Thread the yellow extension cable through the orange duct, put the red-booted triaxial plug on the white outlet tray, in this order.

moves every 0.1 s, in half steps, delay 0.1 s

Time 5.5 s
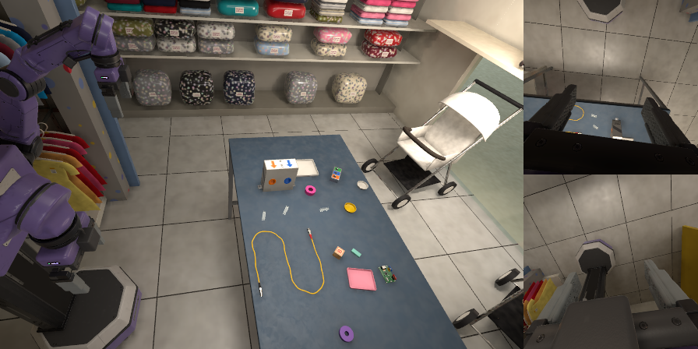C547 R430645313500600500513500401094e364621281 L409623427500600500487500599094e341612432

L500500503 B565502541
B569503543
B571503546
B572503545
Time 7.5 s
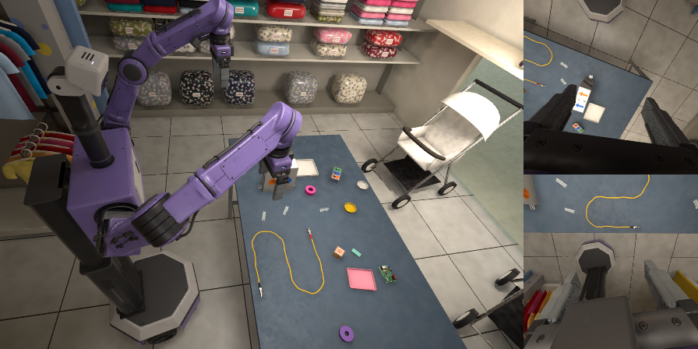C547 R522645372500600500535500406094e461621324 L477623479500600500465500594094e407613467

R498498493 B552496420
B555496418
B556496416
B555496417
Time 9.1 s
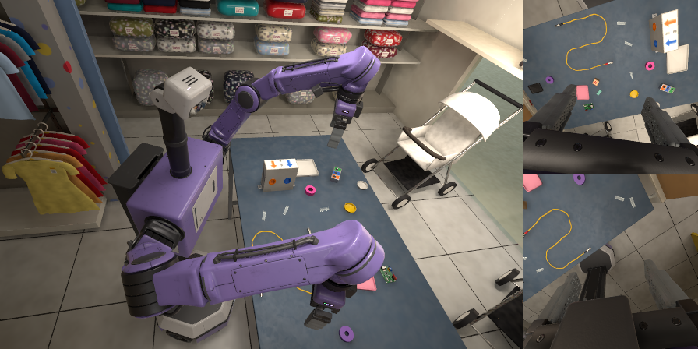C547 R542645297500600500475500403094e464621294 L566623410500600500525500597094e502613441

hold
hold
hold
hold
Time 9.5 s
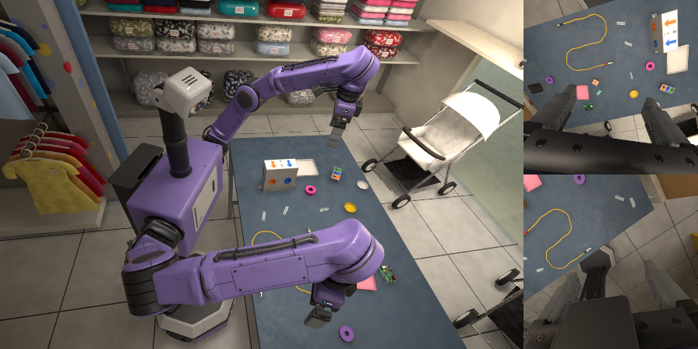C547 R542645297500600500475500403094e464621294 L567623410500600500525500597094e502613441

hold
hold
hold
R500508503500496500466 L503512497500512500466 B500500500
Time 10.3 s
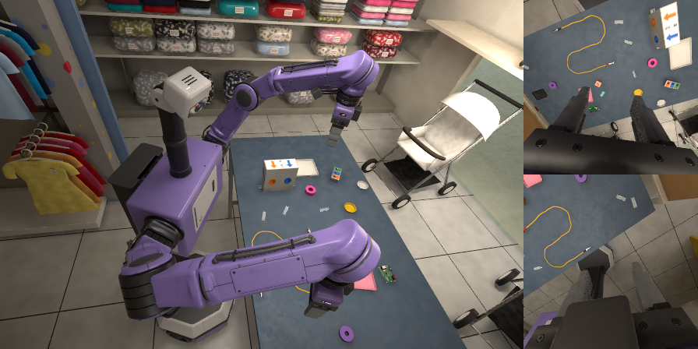C547 R542648298500600500481500402060e463623291 L567628409500600500541500591060e501612443

R490550521500470500500 L513572479500574500500
R489558525500466500500 L514574481498576499500
R488560526500464500500e492534461 L513574479498576499500
R486562528500462500500 L513574479498576499500
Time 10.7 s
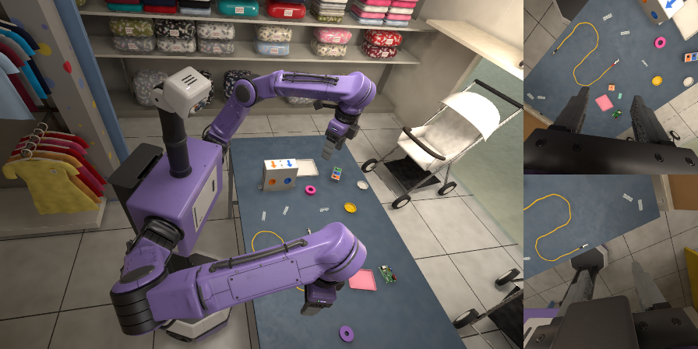C547 R540657302500600500499500400060e461627285 L570641405500600500576500566060e501611447

R488562526500462500500 L513574479500576500500
R489564528502462501500 L514574478500576500500
R489564528502462501500 L514574478500576500500
R488564529502462501500 L513574479498576499500
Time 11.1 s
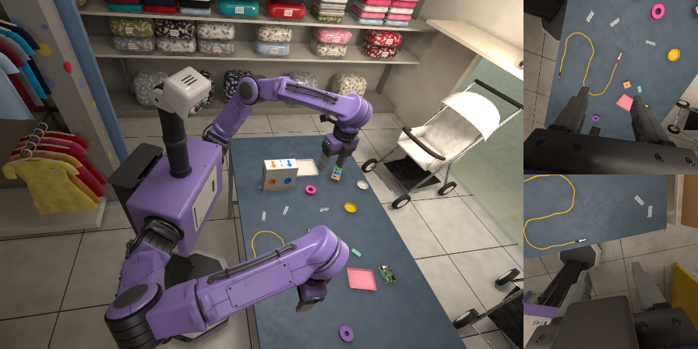C547 R538667307500600500521500402060e461632280 L572654402500600500597500526060e506614450

R486564528500462500500 L513576479498576499500
R486562528501462498500e504536474 L511576481498576499500e541524523
R488562526501462498500e505538476 L513574479500574500500e544530520
R489564528500462500500e508538478 L513574479500574500500
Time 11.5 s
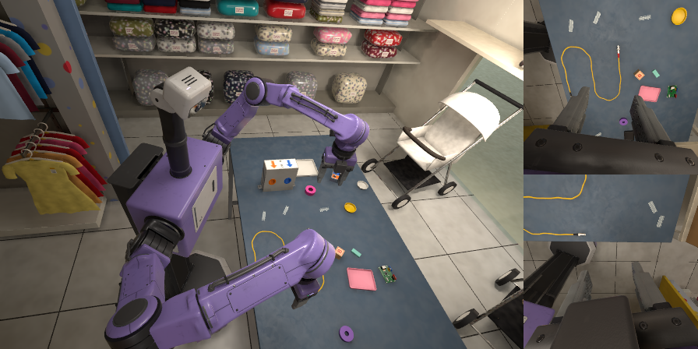C547 R536678312500600500543500410060e461638276 L574667398500600500598500480060e513618454

R489564528500462500500 L514574478500574500500
R489564528500462500500 L513576479498576499500
R486562528502462501500 L513576479498576499500
R486562528502462501500 L511574481498576499500
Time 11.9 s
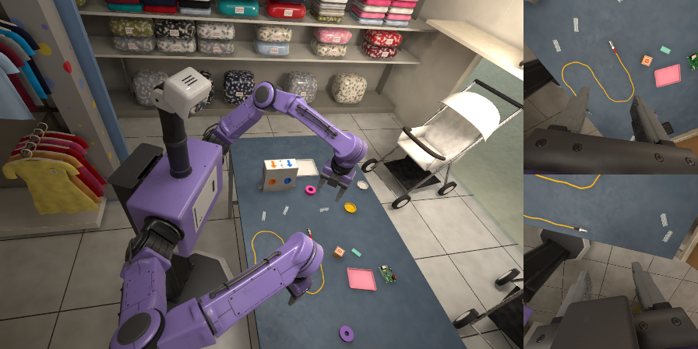C547 R534688316500600500560499420060e462642274 L576678395500600500583501444060e518622455

R486564528500462500500 L514574481500576500500
R489564528500462500500 L514574481500576500500
R489564528500462500500 L513576479500574500500
R489562528500462500500e515534489 L513576479498574499500
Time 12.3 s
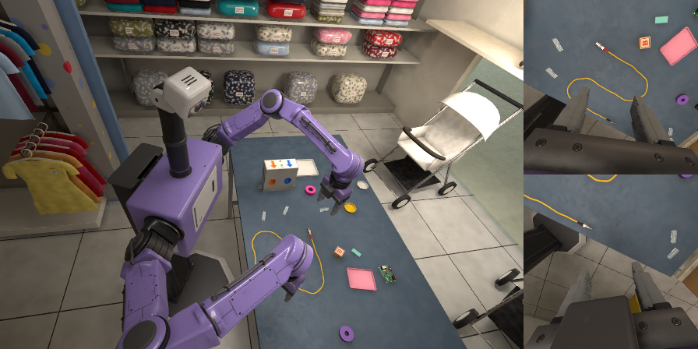C547 R532701321500600500579500438060e465648272 L579693391499600500545501411060e527631456

R486564528501462498500 L513576479500574500500
R486564528501462498500 L513574479502576501500
R488564526500462500500 L513574479502576504500e537560485
R488564526500464500500 L511574481503576505500e536564481
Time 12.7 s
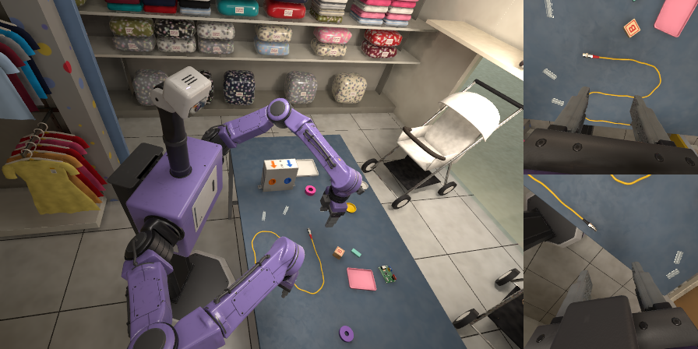C547 R530712326500600500591500458060e467654270 L581706387499600501501501400060e533640453

R489564528500462500500 L510576482505574507500
R488562529500462500500 L512576484506574508500
R486562528500462500500 L511574481506574508500
R486562528500462500500 L511574481506574508500
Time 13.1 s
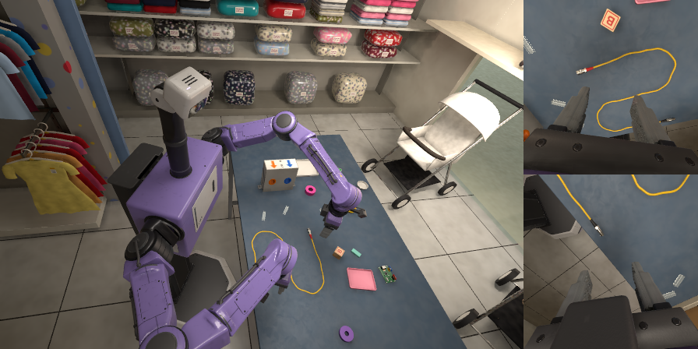C547 R528723331500600500598500479060e471658270 L583719384495600506457503410060e538651448

R488564526500464500500 L513574482505574507500
R489560525501464498500e520538501 L513574482505574507500
R490556523503468500500 L513574482505574507500
R490548521503472500500 L512572484505572507500
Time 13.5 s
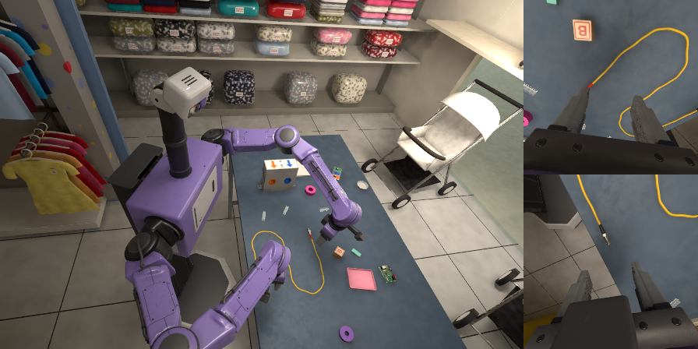C547 R526733335500600499600500499060e474662271 L585730381494599510426503433060e540659443

R493540518500476500500 L510568482505568507500e503564463
R493530515500480500500 L510556485503556505500
R495522512500486500500 L508542491503542503500
R496514507500492500500 L507522495502524501500
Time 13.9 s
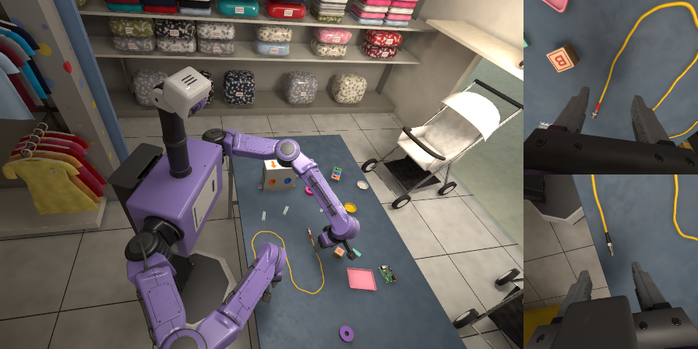C547 R525740338500600500599500514060e477667272 L587742378495599516405500468060e541670436

hold
hold
L498500499
hold
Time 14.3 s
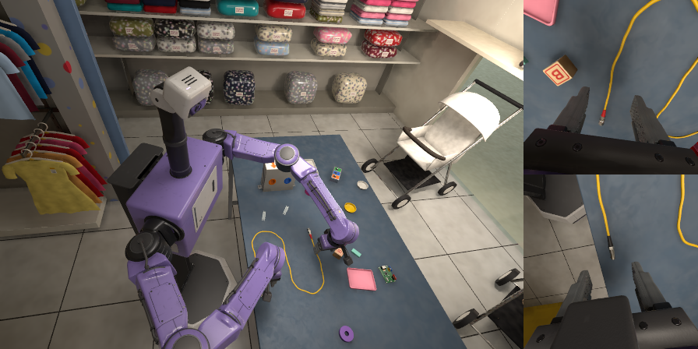C547 R524742339500600500598500518060e477667272 L588745378496598517402500478060e541672434

R500502500500500500470 L500502500498500499464
R500516500 L500514500496498499500
R500532503 L501532498491496498500
R502556504 L501556498484492497500
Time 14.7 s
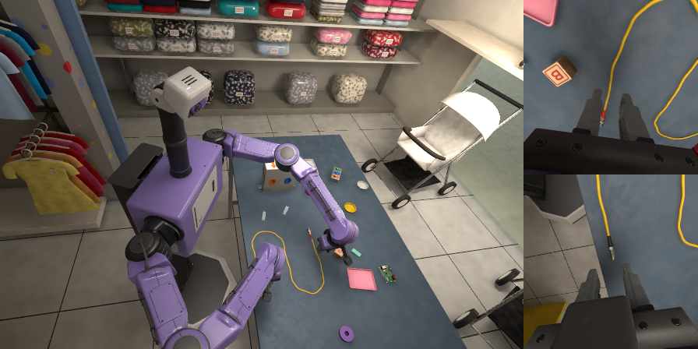C547 R524743339500600500598500518030e478668272 L588746377496599516403500478024e541673435

R502572507500498500500 L503570497478490494500
R500574506e515538505 L504570498477490493500
R500562506 L503558497481492494500
R500544503 L501542498487496497500e504526520
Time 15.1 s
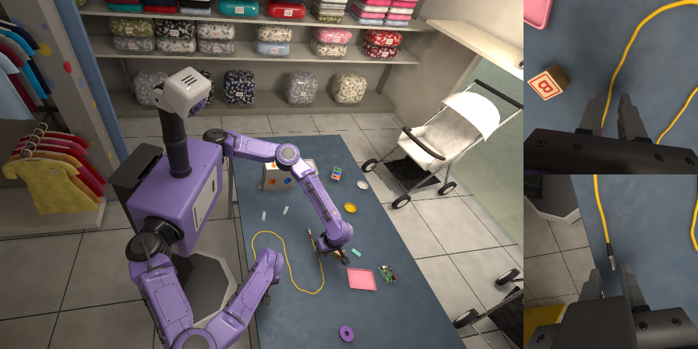C547 R525755340499600500598501519030e481674273 L588757377499600504404500472024e542677440

R499532502 L498532499494498498500
R500524500 L500524500
R500520500 L501520498
R500516500 L500514500
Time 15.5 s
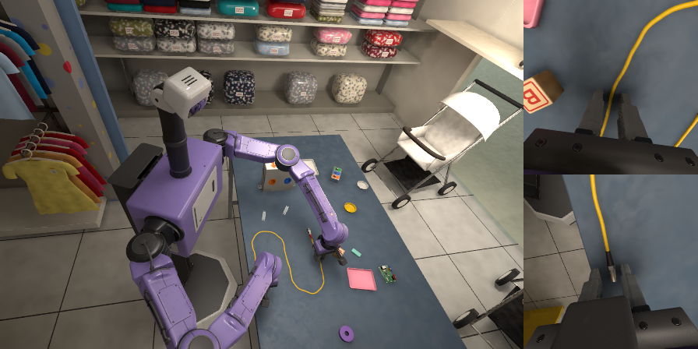C547 R525760340500600500598500519030e482677274 L588762377500600500404500471024e543680442

hold
hold
hold
R500504500 L500502500
R500506500 L500500500
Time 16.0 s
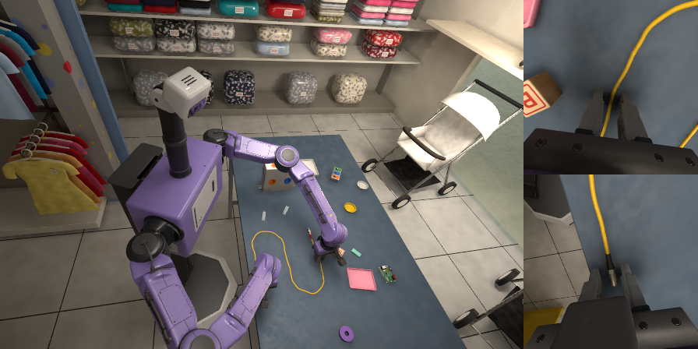C547 R525762340500600500598500519030e482678274 L588764377500600500404500471024e542680441

R500506500
hold
hold
R500500500500500500470 L500498500500500500476
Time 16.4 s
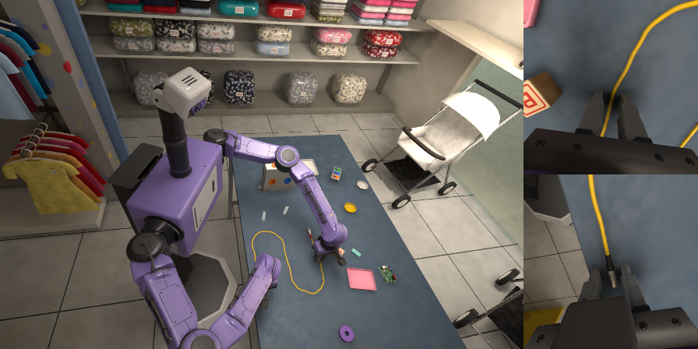C547 R525763340500600500598500519030e482678274 L588764377500600500404500471024e542680441

hold
hold
L500500500
hold
hold
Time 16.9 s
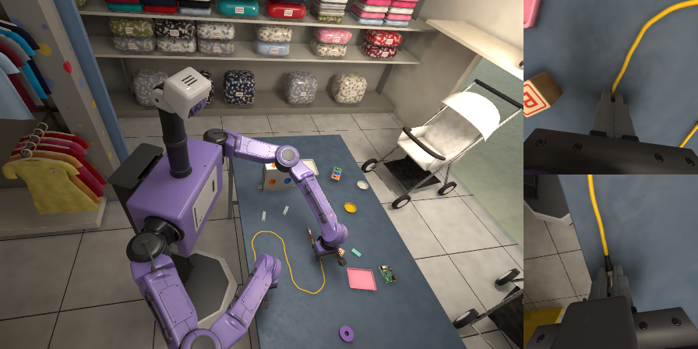C547 R525763340500600500598500519010e482678274 L588763377500600500404500471004e542680441

R502486501 L499482502500498500500
R503472500 L497462503
R504448501 L498428506500494500500
R504428501500502500500 L495404506500494500500
R507408501e490456496 L493382508499490502500
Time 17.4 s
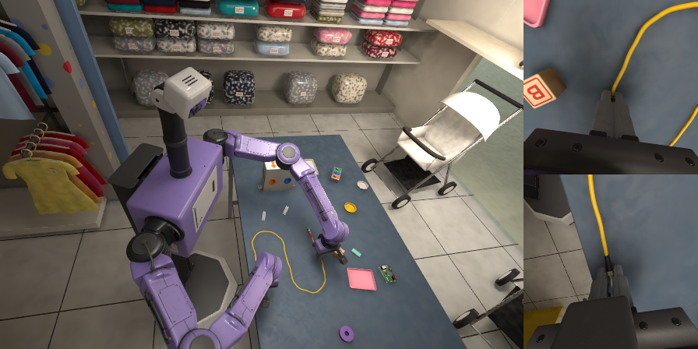C547 R525758340500600500598500519010e481674274 L588756377500600500405500469004e543674444

R507398501500504500500e487450497 L492372509499490502500
R507392501e487448499 L491368513500490503500
R509388502500504500500e486450498 L489368519502490501500
R510386501 L487370531502492501500
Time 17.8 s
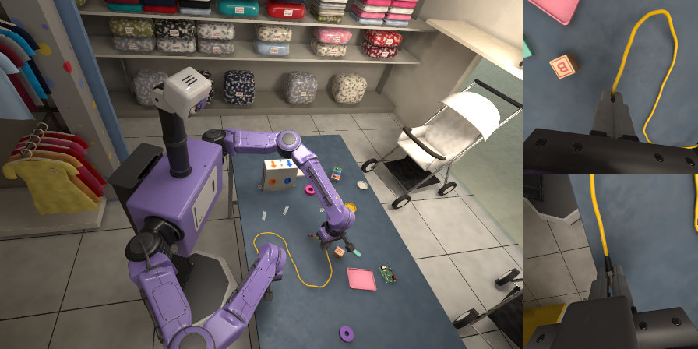C547 R526743340500600500599500517010e479667273 L587737379500600499407500464004e542665448

R511388502 L484372539500492500500e483438547
R513388501500502500500 L482376551502490501500e479440551
R514388502500504500500 L480380560502486501500e474444560
R516388500500506500500 L478384568500484503500
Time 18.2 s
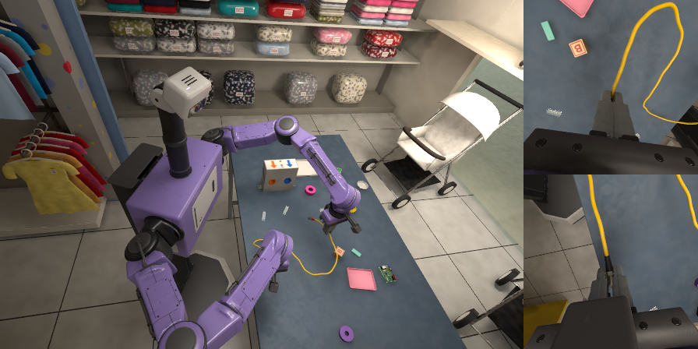C547 R528723340501600500599499516010e477659274 L585716385501600500409500460004e539654456

R517388502499508502500 L476390577500482503500
R518390500499510502500 L473394583500480503500
R518390500500510500500e496450523 L474398588502480501500
R520390501500512500500e497454524 L472402590502482501500
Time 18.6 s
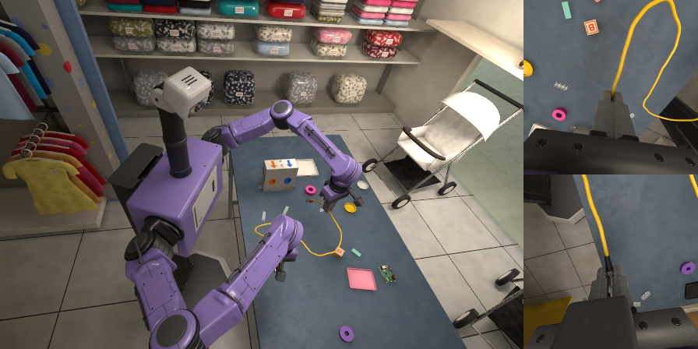C547 R531704340501600500599500512010e476649277 L581696397500600499413500450004e534644467

R520388501500512500500 L472404593502484501500
R521390500500512500500 L471406594502484501500
R521390500500510500500 L471406597502484501500
R521390500500510500500 L471406597502484501500
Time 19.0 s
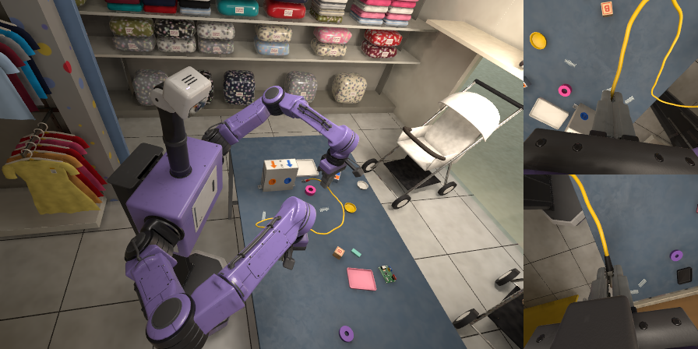C547 R535682340500600500600500504010e475638283 L576678415501600499420500441004e523636482

R521390500500510500500e500452545 L470406596502484501500
R521390500500512500500e502454547 L471406594502484501500
R521394500500510500500 L471408594502482501500
R521402500500510500500 L474412588502484501500
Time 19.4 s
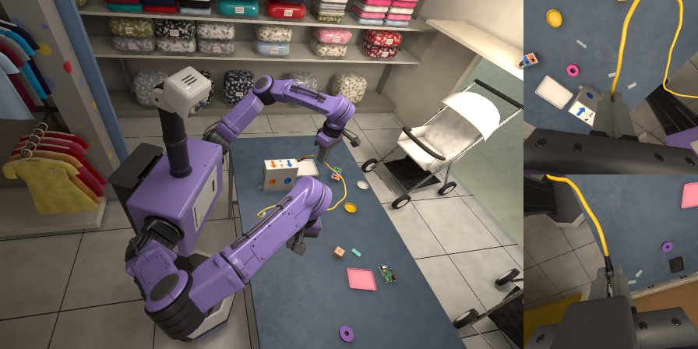C547 R539663340500600500600500497010e475629291 L571662431501600499426500433004e514632490

R518414500500508500500 L476420582502486501500
R513432501 L480436565500488503500
R508452499501504498500 L485454548
R504474498 L492474527502496501500
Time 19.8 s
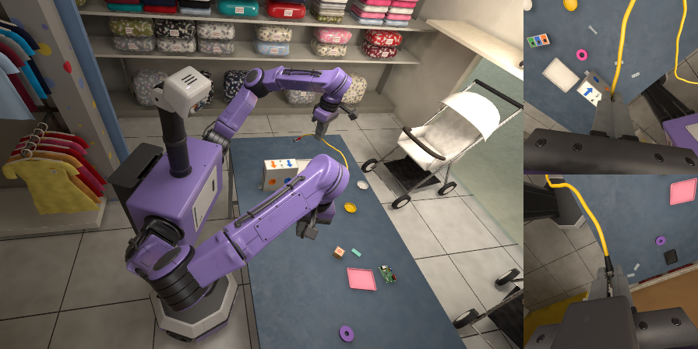C547 R542649341500600500600500493010e475623299 L567649444500600499431500427004e507628493

R503490497500502500500
hold
hold
L500498500
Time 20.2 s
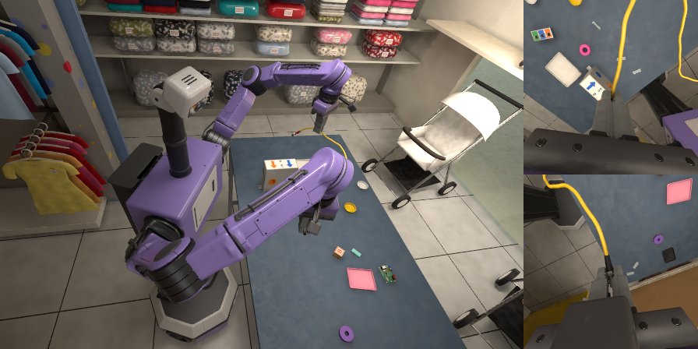C547 R542646340500600500600500492010e475622300 L566647447500600500432500427004e506627493

hold
hold
hold
hold
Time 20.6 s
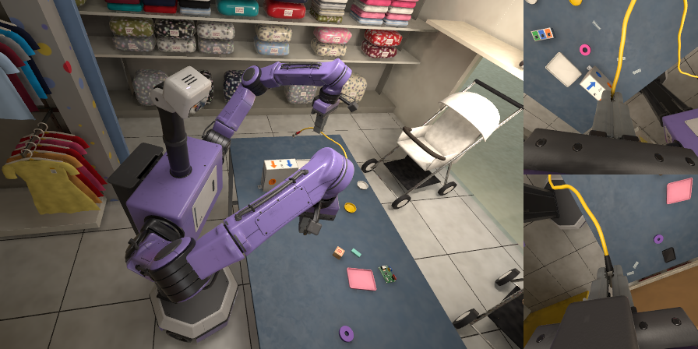C547 R542647340500600500600500492010e475622300 L566647447500600500432500427004e506627493

hold
hold
hold
hold
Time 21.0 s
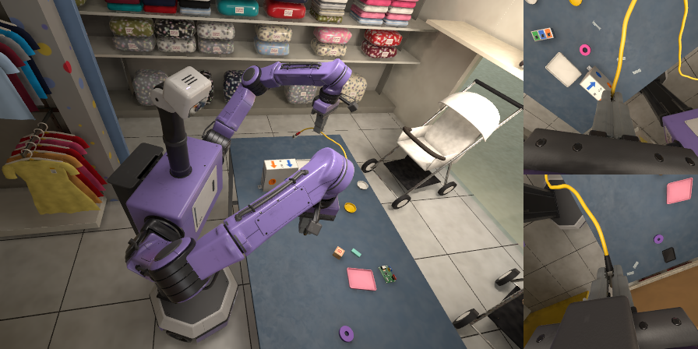C547 R542647340500600500600500492010e475622300 L566647447500600500432500427004e506627493

hold
hold
hold
hold
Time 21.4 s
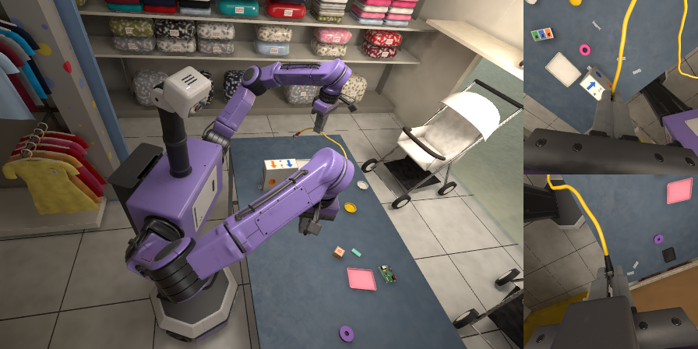C547 R542647340500600500600500492010e475622300 L566647447500600500432500427004e506627493

hold
hold
hold
hold
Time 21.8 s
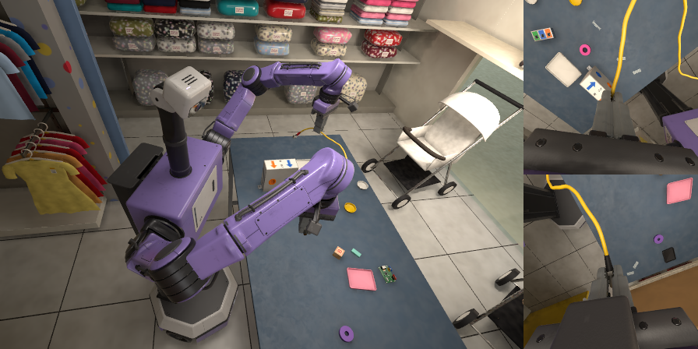C547 R542647340500600500600500492010e475622300 L566647447500600500432500427004e506627493

hold
hold
hold
B500500504
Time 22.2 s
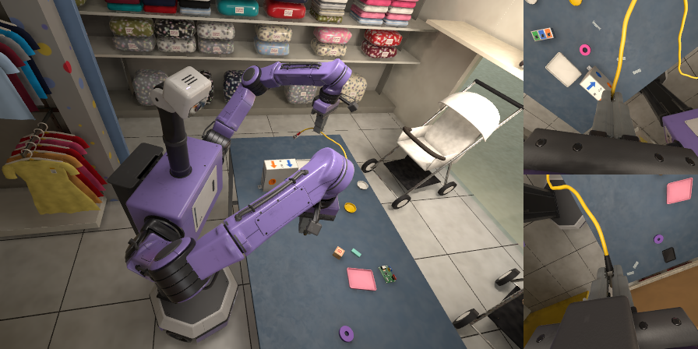C547 R542647340500600500600500492010e475622300 L566647447500600500432500427004e506627493

B501500511
B501500522
R502498504 B501500531
B502500540
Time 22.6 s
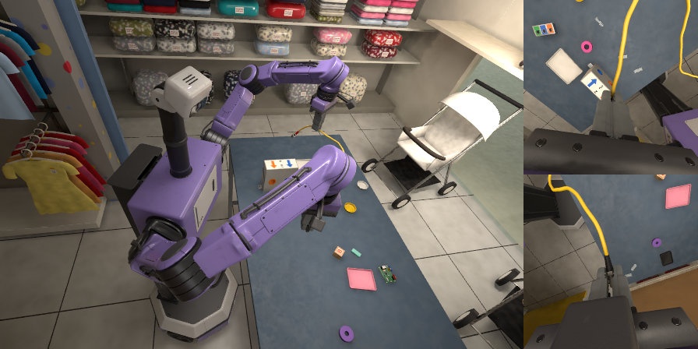C547 R546647345500600500600500497010e480622302 L564647453500600500436500423004e501627496

L498500506500498500500 B502500548
B503500556
B503500563
R499500502 B503500570
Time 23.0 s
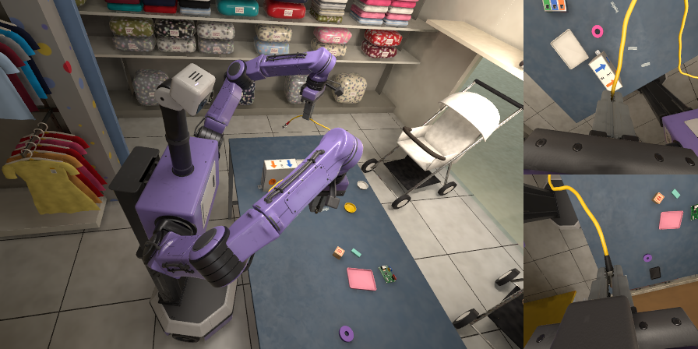C547 R552646360500600500599500510010e491622308 L556647469500600500447500415004e490627502

B503500575
B504500579
B504500583
L499500502 B504500586
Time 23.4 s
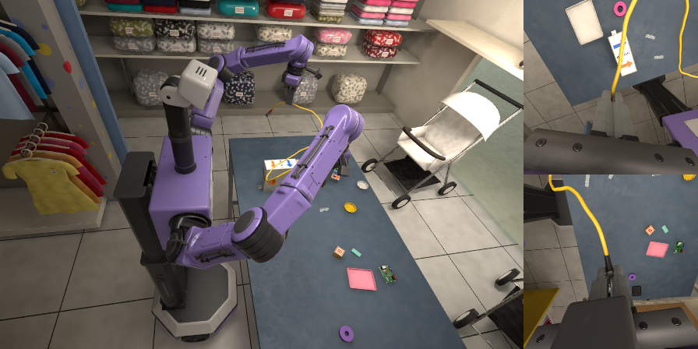C547 R560647389500600500594500534010e515622325 L537647496500600500470500405004e462627512

B504500587
B504500587
B504500587
B504500585
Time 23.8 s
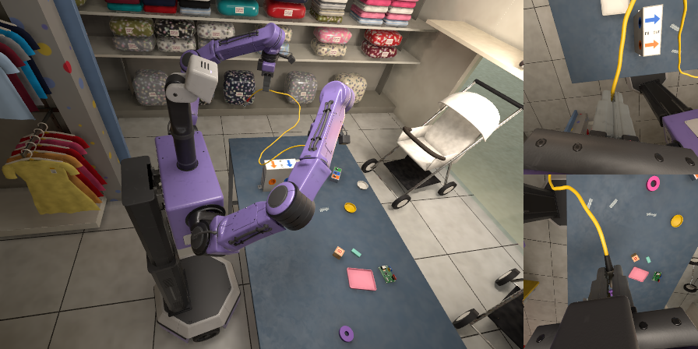C547 R559647419500600500583500556010e532622346 L511647517500600500494500400004e435627514

B504500582
B504500579
B504500574
B504500568
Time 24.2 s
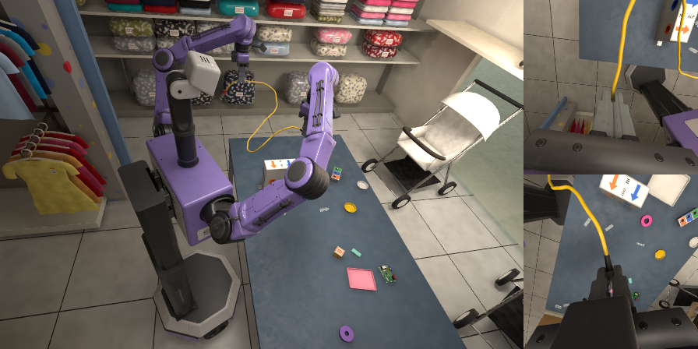C547 R553647445500600500568500574010e543622368 L484647530500600500517500401004e410627510

B503500561
B503500554
L503498497 B502500546
B502500537
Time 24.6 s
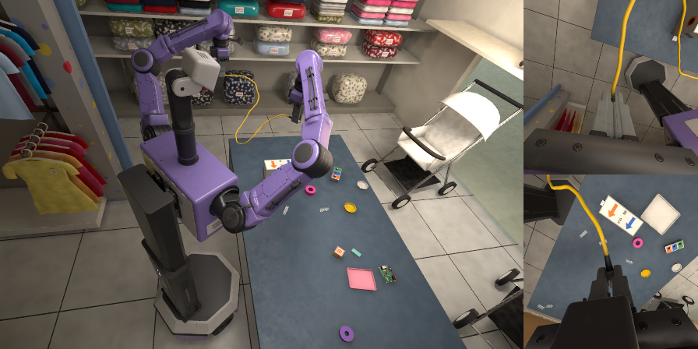C547 R545647463500600500555500583010e547622385 L463647535500600500532500405004e394627504

B501500528
R503500497 L503500497 B501500519
B501500510
R503500497 L504500498
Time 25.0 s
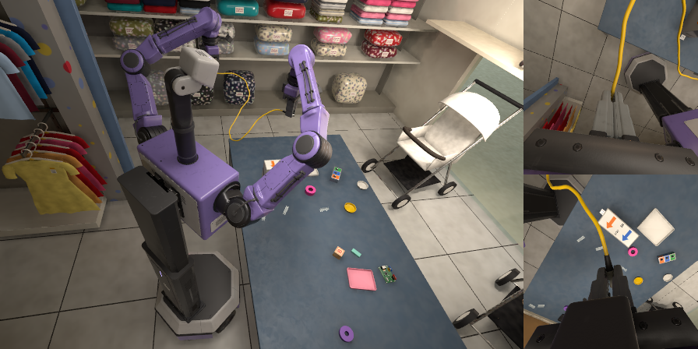C547 R541647469500600500550500587010e548622390 L456647536500600500538500407004e389627501

hold
hold
hold
hold
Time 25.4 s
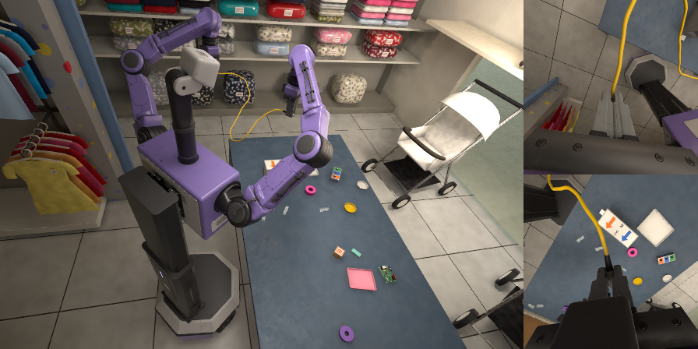C547 R542647469500600500550500587010e548622391 L456647536500600500538500407004e388627501

hold
hold
hold
hold
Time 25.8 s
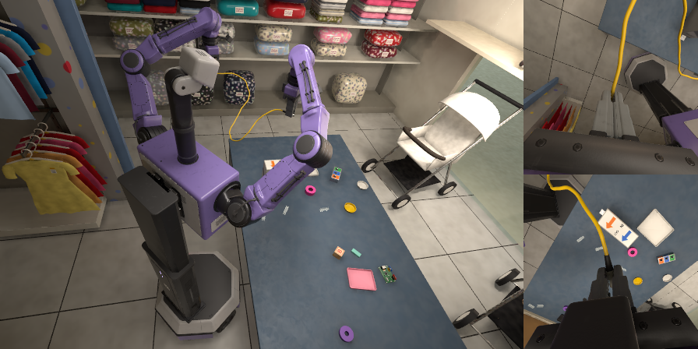C547 R542647469500600500550500587010e548622391 L456647537500600500538500407004e388627501

hold
hold
hold
hold
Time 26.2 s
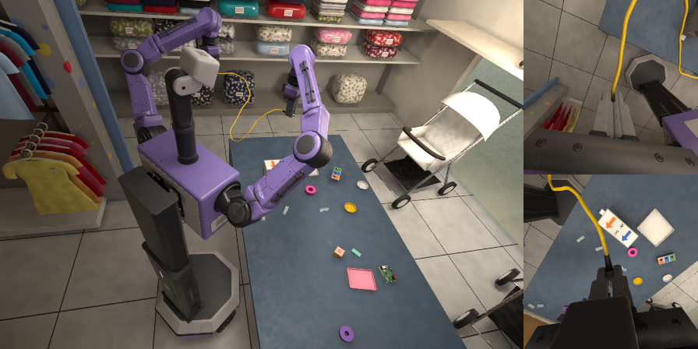C547 R542647469500600500550500587010e548622391 L456647536500600500538500407004e388627501

hold
hold
hold
hold
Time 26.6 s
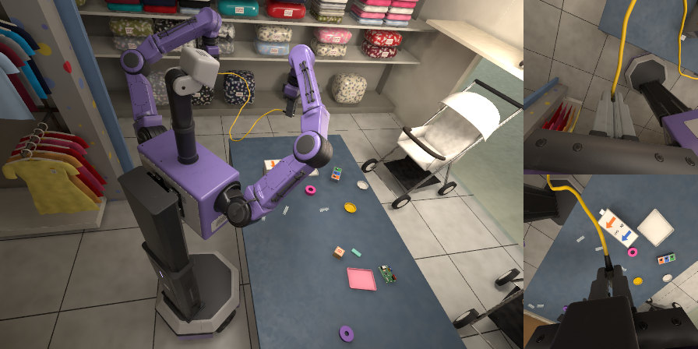C547 R542647469500600500550500587010e548622391 L456647536500600500538500407004e388627501

R498512511500498500500 L504502501
R493528526500496500500 L509504502500498500500
R489550549500492500500 L515508505500496500500
R485568566500490500500 L519512506500494500500
